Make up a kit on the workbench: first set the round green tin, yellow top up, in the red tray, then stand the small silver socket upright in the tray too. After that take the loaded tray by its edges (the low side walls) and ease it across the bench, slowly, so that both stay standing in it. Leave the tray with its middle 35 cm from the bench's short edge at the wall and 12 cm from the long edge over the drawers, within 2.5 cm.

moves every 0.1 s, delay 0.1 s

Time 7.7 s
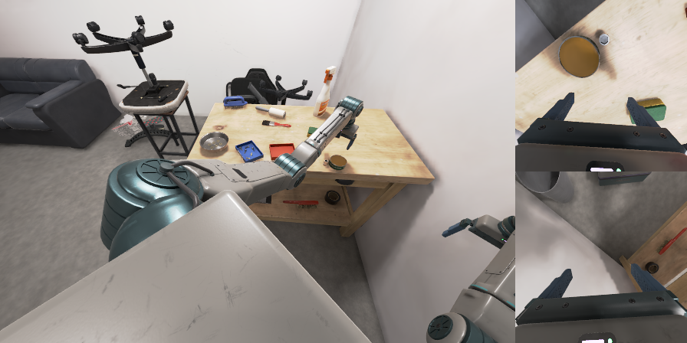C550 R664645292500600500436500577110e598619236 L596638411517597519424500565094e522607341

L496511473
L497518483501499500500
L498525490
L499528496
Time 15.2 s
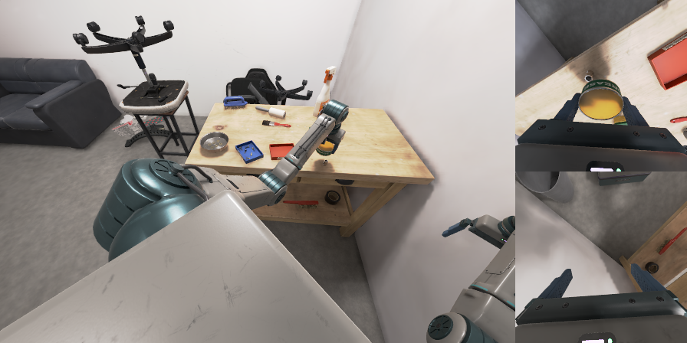C550 R664645292500600500436500577110e598619236 L574636403517597520423500564074e508624336

L435500521
L435500521
L436501520
L440505519
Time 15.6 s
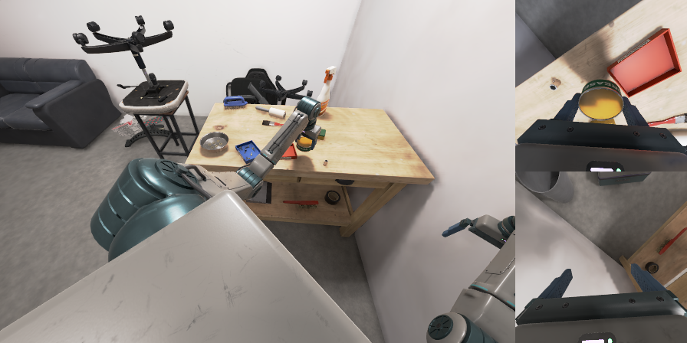C550 R665645292500600500436500577110e599619236 L552636410517597520423500564074e488627345

L448510516
L463515511
L479515506
L492511501
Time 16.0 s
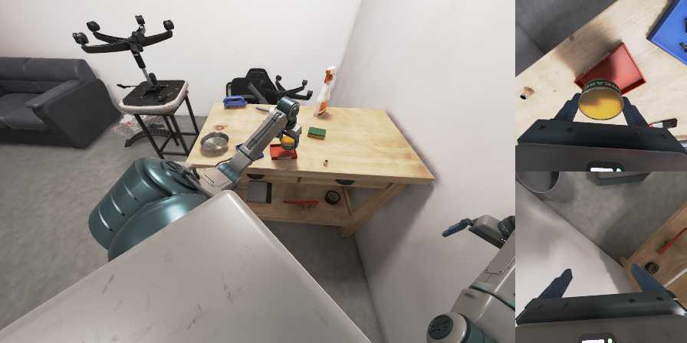C550 R665645292500600500436500577110e599619236 L536641416517597520423500564074e468626350

L498504499
hold
hold
hold
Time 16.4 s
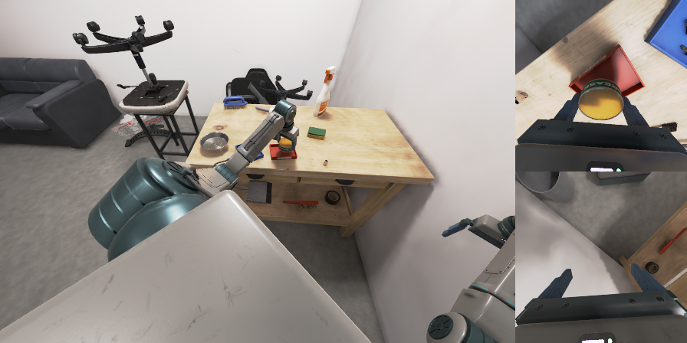C550 R665645292500600500436500577110e599619237 L535643416516597520423500564074e465627349

L500505499
L500512499
L500519499
L500520499
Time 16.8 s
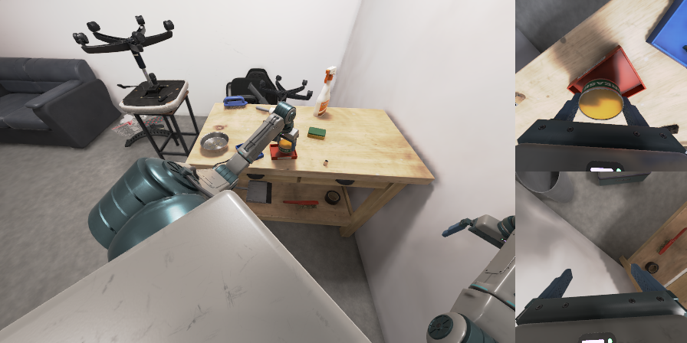C550 R665645292500600500436500577110e599619237 L535646417516597520423500564074e465627349

L500516498501500499500
L500511498501500499510
L500505498500500499507
L500501499500500500500
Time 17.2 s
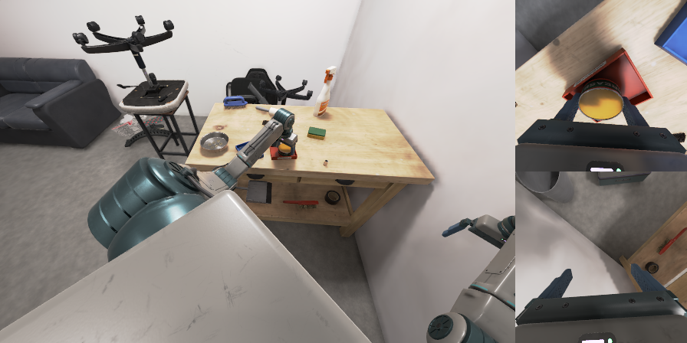C550 R665645292500600500436500577110e599619236 L535652416517596520423500564074e464629346

hold
hold
hold
hold
hold
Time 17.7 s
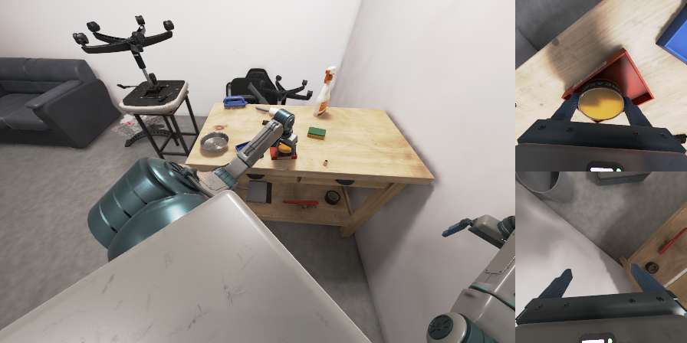C550 R665645292500600500436500577110e599619236 L535652417517597520423500564081e464629346

L499492498
L500485498
L502474498
L505468497500501500500
L512469493500504500500
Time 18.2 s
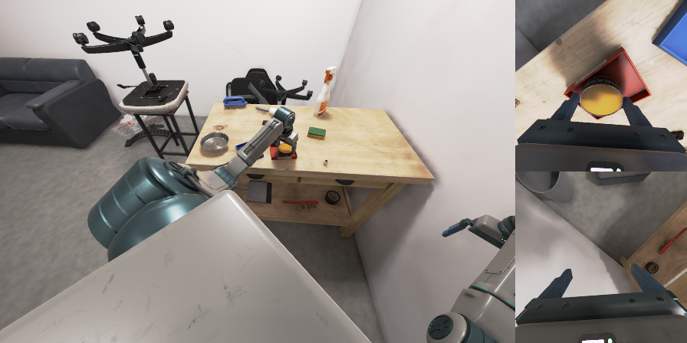C550 R665645292500600500436500577110e599619237 L535649416517596520423500564081e464629347

L521475488500508501460
L532483483499514502460
L541489479499519502460
L546494477499522502500
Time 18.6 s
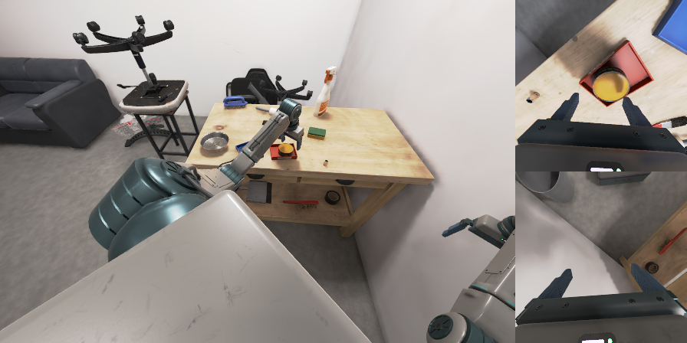C550 R665645292500600500436500577110e599619237 L542640414518597518429500570081e472627349

L548497476499523502500
L549498475499523502477
L549498475499523502500
L550498475499523502500
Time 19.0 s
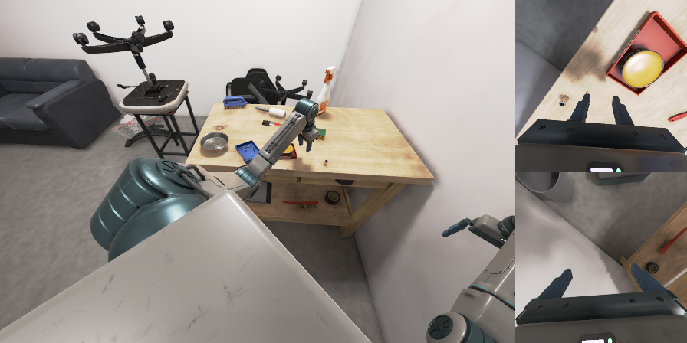C550 R665645292500600500436500577110e599619237 L557639406519597512450499586041e488627344

L549498476499522502500
L544501477499522502500
L537503480499522502500
L526506486500519502500
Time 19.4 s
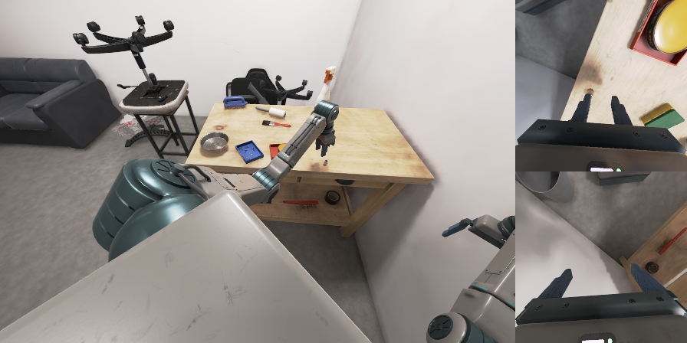C550 R665645292500600500436500577110e598619237 L574639398519598505475500597038e504624339

L515507491500515501500
L506505496
L501502498500504500500
hold
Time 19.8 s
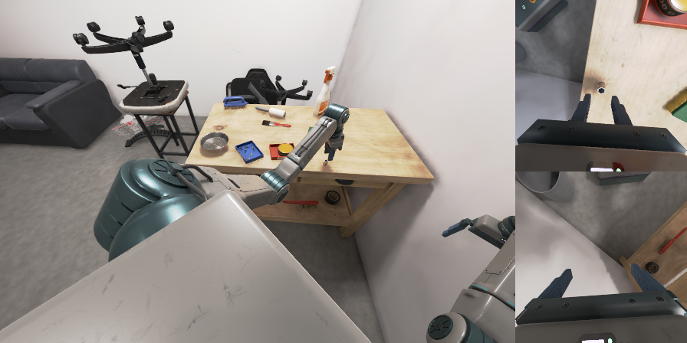C550 R664645292500600500436500577110e598619237 L581642394517598501494500600038e510622337

hold
hold
L500505499
L500512500
L500522500
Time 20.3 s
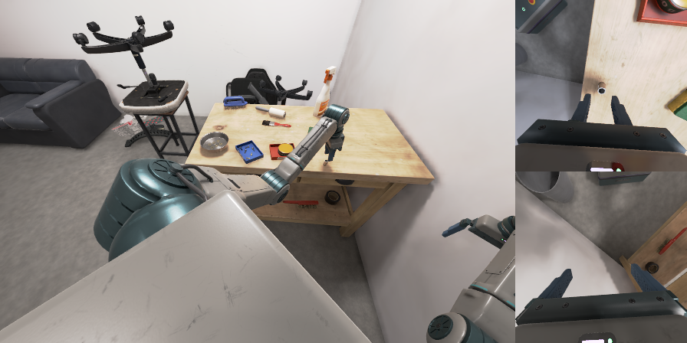C550 R665645292500600500436500577110e598619237 L581642394517598501495500600038e510622337

L500526500
L499523499
L499516499
L499508499
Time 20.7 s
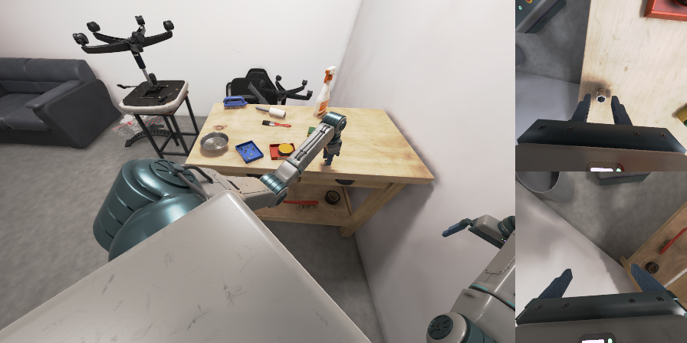C550 R665645292500600500436500577110e598619237 L582651394517598501495500600038e509624335

hold
hold
L500499499500500500463
hold
hold
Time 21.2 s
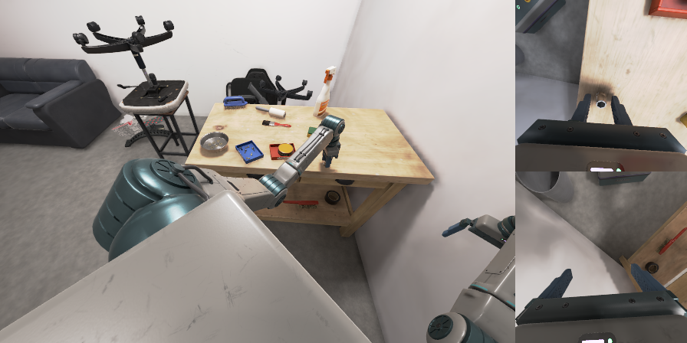C550 R665645292500600500436500577110e599619237 L582653394517598501495500600038e508625334

hold
hold
L499498499
hold
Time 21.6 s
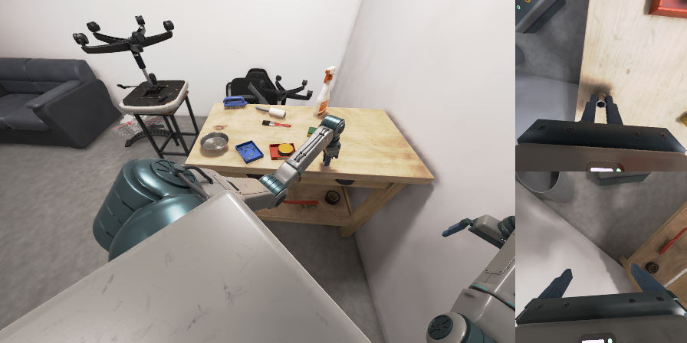C550 R665645292500600500436500577110e598619237 L582653394517598501495500600016e508625334

hold
L499492499
L499484500
L496470501
L491462502
L481461505
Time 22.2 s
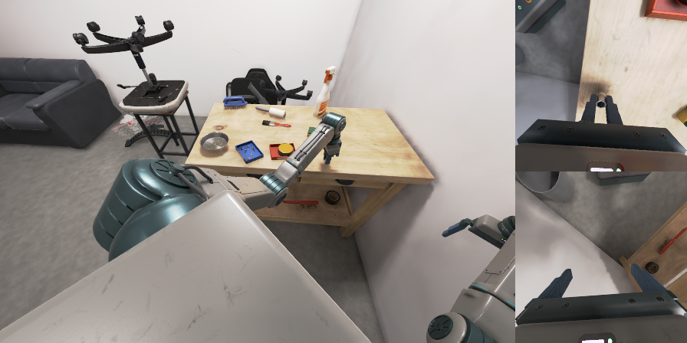C550 R665645292500600500436500577110e598619237 L581649394517598501495500600016e509624335

L471467509
L457477514
L447487517
L439494520
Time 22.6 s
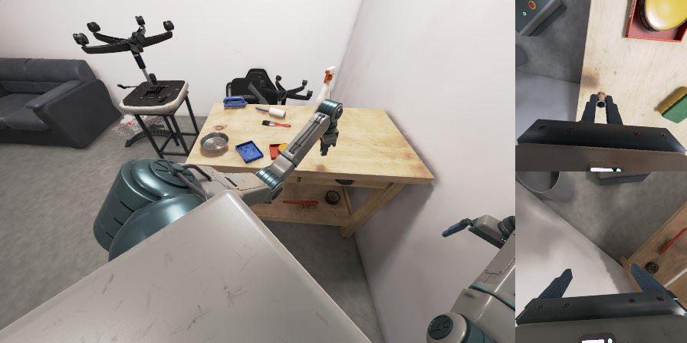C550 R664645292500600500436500577110e598619237 L573638398517598501495500600016e504623341

L436498520
L435498521
L435499520
L435499521
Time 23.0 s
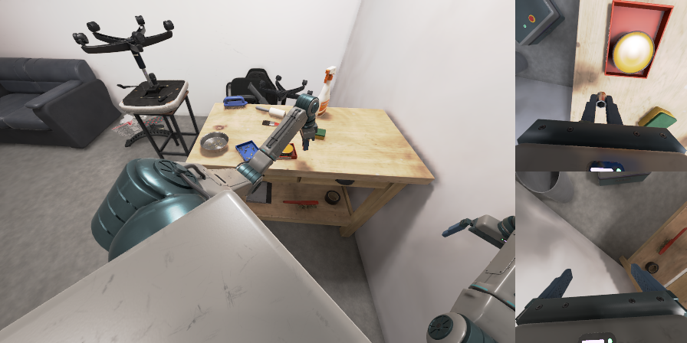C550 R665645292500600500436500577110e599619236 L552636405518598501495500600016e485624348

L436500520
L440504519
L448509516
L464514511
